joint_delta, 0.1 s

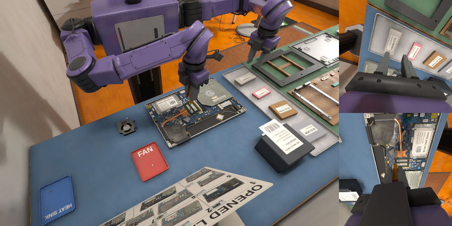R joints 90 0 106 80 -44 -133 -159, 445 98 934, 0 0 -100, -95 -31 0, 16. L joints 106 101 90 124 -34 -133 5, 350 429 922, 0 0 -100, 93 37 0, 34. Torso joints 632. Base. Camera 846 -97 1390, -60 16 -78, 31 95 -4

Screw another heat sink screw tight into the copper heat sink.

R506499499497507497501484 B500500500
